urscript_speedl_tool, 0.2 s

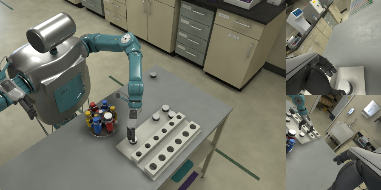R -463 694 626, 0 100 0, 82 0 -57, 96, tips 15 -12 123, 21 106 124, 4 106 125. L -49 926 680, -1 100 0, 3 0 100, 48, tips 15 -15 124, 21 -78 125, 4 -79 125. Base. Camera 1016, 0 70 71, 100 -1 0

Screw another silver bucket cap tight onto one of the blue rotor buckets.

speedl(in_tool([0.000, 0.000, 0.000, 0.00, 0.00, 0.00]), a=5) # right
rq_move(0) # right
set_thumb([0.000, 0.000, 0.000]) # right
set_index([0.000, 0.000, 0.000]) # right
set_middle([0.000, 0.000, 0.000]) # right
speedl(in_tool([-0.020, -0.009, 0.081, -0.02, -0.02, -1.03]), a=5) # left
rq_move(127) # left
set_thumb([0.000, 0.000, 0.000]) # left
set_index([0.000, 0.000, 0.000]) # left
set_middle([0.000, 0.000, 0.000]) # left
set_base([0.000, 0.000, 0.00])
